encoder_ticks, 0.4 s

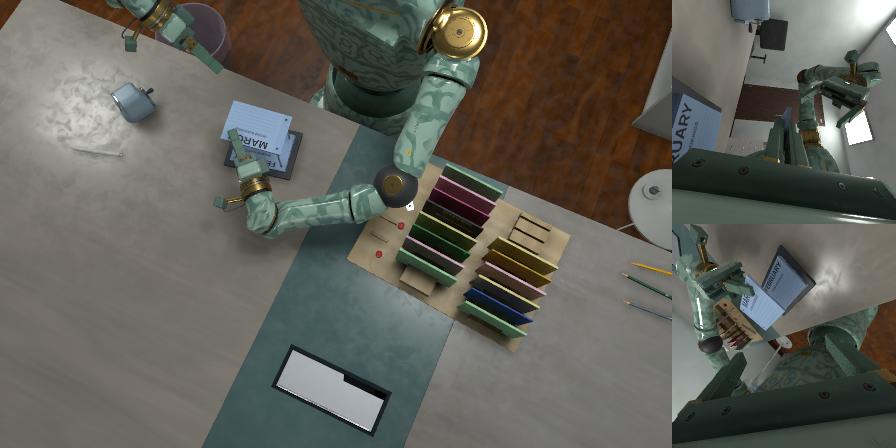R joints 86 65 -48 122 -89 103 -138, 415 -189 985, -12 62 -77, -28 -77 -57, 110. L joints 86 15 -91 64 -32 86 -47, 499 -78 884, -52 -85 6, -6 10 99, 4. Torso joints 183. Base. Camera 765 429 1991, -20 -17 -96, -59 81 -2
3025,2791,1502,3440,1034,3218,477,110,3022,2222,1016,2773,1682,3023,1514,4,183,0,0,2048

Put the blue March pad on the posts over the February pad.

3024,2792,1502,3439,1034,3217,476,110,3018,2216,1014,2761,1679,3027,1508,0,183,0,0,2048
